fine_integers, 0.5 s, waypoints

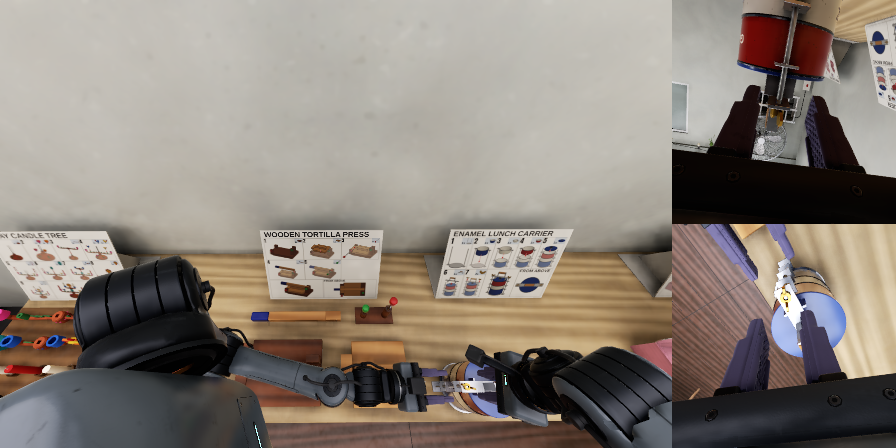R 472 -95 315, 0 0 -100, 75 66 0, 30. L 432 -71 195, 84 -48 -25, 50 87 0, 42. Base. Head 60 54. Camera 197 63 894, 29 51 -81, 87 -50 0
47165,-9485,31457,-12898,-28606,56,3019,43201,-7092,19519,4676,17764,-3692,4182,0,0,0,10473,9434

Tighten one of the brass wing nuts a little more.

47150,-9487,29431,-12897,-28607,47,3019,43192,-7095,17391,4679,17769,-3690,4182,-9,-2,0,10457,9432
